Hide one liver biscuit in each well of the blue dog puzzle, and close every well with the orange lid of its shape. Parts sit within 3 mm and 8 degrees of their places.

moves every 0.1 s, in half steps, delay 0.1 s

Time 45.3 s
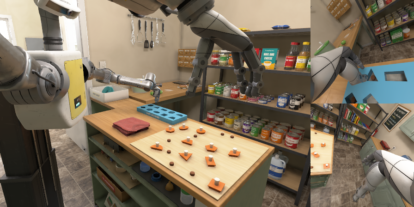C517 R532522343500600500599500510104t509490633i525612635m507613635r489613631e428472298 L504606624502600504466504406011t515469635i516430636m507453580r489456571e405550587

hold
hold
L512498484t500502500i500498500
L528498466500502500500t499505500i500495500
L544498446500504500500t499507499i500492499
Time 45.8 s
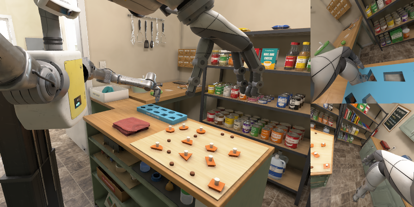C517 R532522343500600500599500510104t509490633i525612635m507613635r489613631e428472298 L506606622502600504465504406012t515470635i516429636m507453580r489456571e406550587

L555498431500504500500t499506500
L562498419500506500500
L565498412500508500500t500501500
L565498409500510500500e564528479
L565498406500512500500e565524477
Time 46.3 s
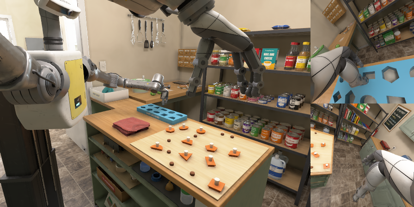C517 R533522343500600500599500510104t509490633i525612635m507613635r489613631e428472298 L521606603502600504460504408023t514476634i516422635m507453580r489456571e419558583

L561496403500514500500
L557498403500516500500
L554498403498520499500
L553498402498522499500
L549498399500522500500e556516470
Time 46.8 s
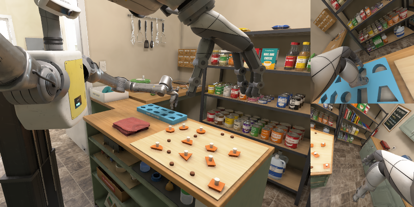C517 R533522343500600500599500510104t509490633i525612635m507613635r489613631e428472298 L537606578502600504447504415022t514476634i516422635m507453580r489456571e434565577

L546498397500522500500e554514469
L544498397498522499500e553514467
L540498395498522499500e551516463
L539498394498522499500e553516460
L536498394500522500500e553514457
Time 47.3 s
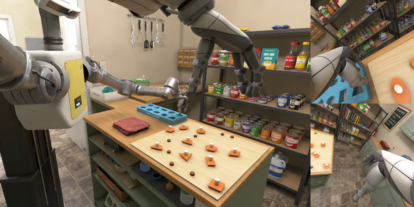C517 R533522343500600500599500510104t509490633i525612635m507613635r489613631e428472298 L549606550503600503432504427022t514476634i516422635m507453580r489456571e448569568

L532498393500520500500e551514456
L529498394498518499500e551514453
L524498397498516499500e548514451
L520498405498514499500e545510451
L517500412500512500500e541508453
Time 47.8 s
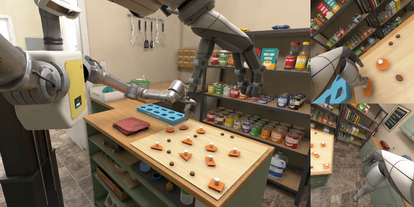C517 R533522343500600500599500510104t509490633i525612635m507613635r489613631e428472298 L557606522503600503421504439022t514476634i516422635m507453580r489456571e460572556

L512504421500510500500e536510457
L510508432e528510461
L507514445498506499500
L504520458
L501526473500504500500
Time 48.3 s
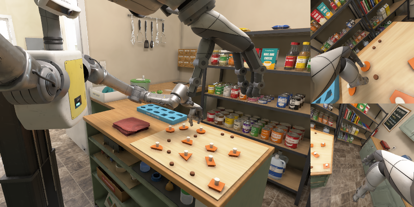C517 R533522343500600500599500510104t509490633i525612635m507613635r489613631e428472298 L560608504504600503416504445022t514476634i516422635m507453580r489456571e468575546

L500524487
L498518496
L497510500
hold
L498498503
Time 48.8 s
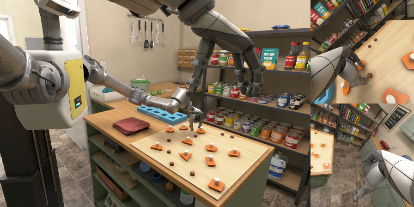C517 R533522343500600500599500510104t509490633i525612635m507613635r489613631e428472298 L560613501503600503416504446022t514476634i516422635m507453580r489456571e469577543

hold
hold
hold
L498498503
L496498505
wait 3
L500522503t501497500i500502500
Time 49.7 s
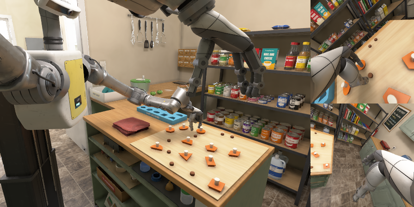C517 R533522343500600500599500510104t509490633i525612635m507613635r489613631e428472298 L560613502504600503416504446022t514476634i516422635m507453580r489456571e468577543

L499544504498500499500t501495500i500504500
L499550504
L499544504t501496500i500504500
L499528502t501497500i500503500
L498514503t501497500i500504500
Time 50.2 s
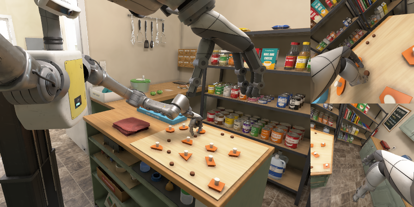C517 R533522343500600500599500510104t509490633i525612635m507613635r489613631e428472298 L561623502504600502416504446016t515471634i517426635m507453580r489456571e466581542

Lt501497500i500504500
Lt501497500i500504500
L497498500t501497500i500504500
Lt501497500i500504500
Lt501497500i500504500
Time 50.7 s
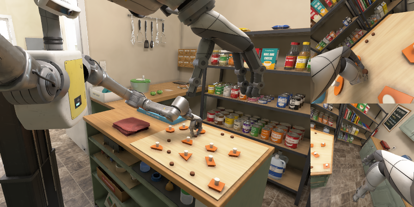C517 R533522343500600500599500510104t509490633i525612635m507613635r489613631e428472298 L561625502504600502416504446008t516466634i517431635m507453580r489456571e466582541

Lt501497500i500502500
Lt500498499i500503499r500500499
Lt500498499m500500497r500500498
Lt500497499i500505499r500500497
Lt500496499i500504499m500500496r500500497
